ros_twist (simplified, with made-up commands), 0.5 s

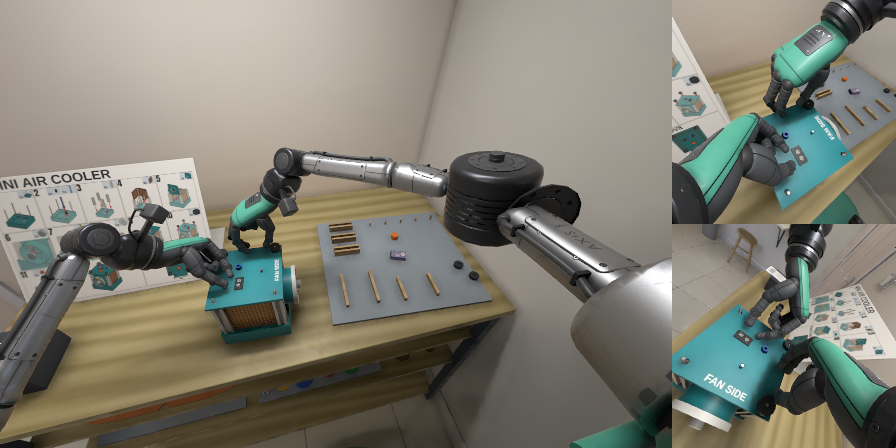R 536 58 169, 0 2 -100, 6 100 2, 29, tips 12 27 124, 24 70 126, 6 70 125, -10 40 66, -22 39 59. L 460 122 166, -36 -53 -77, -93 26 25, 5, tips 15 -32 124, 16 -60 124, 6 -44 74, -10 -40 66, -22 -39 59. Base. Head -14 41. Camera 88 -20 615, 72 -18 -67, -23 -97 0

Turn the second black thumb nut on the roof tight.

right_twist: {linear: {x: 0.013, y: -0.020, z: 0.000}, angular: {x: 0.00, y: 0.00, z: 0.00}}
right_gripper: {position: 0.039}
right_thumb: {thumb_x: 0.007, thumb_y: -0.006, thumb_z: 0.000}
right_index: {index_x: 0.000, index_y: 0.000, index_z: 0.000}
right_middle: {middle_x: 0.000, middle_y: 0.000, middle_z: 0.000}
right_ring: {ring_x: 0.000, ring_y: 0.000, ring_z: 0.000}
right_little: {little_x: 0.000, little_y: 0.000, little_z: 0.000}
left_twist: {linear: {x: 0.000, y: 0.000, z: 0.000}, angular: {x: 0.00, y: 0.00, z: 0.00}}
left_gripper: {position: 0.022}
left_thumb: {thumb_x: 0.000, thumb_y: 0.000, thumb_z: 0.000}
left_index: {index_x: 0.000, index_y: 0.000, index_z: 0.000}
left_middle: {middle_x: 0.000, middle_y: 0.000, middle_z: 0.000}
left_ring: {ring_x: 0.000, ring_y: 0.000, ring_z: 0.000}
left_little: {little_x: 0.000, little_y: 0.000, little_z: 0.000}
cmd_vel: {linear: {x: 0.000, y: 0.000}, angular: {z: 0.000}}
head: {pan: 0.00, tilt: 0.00}
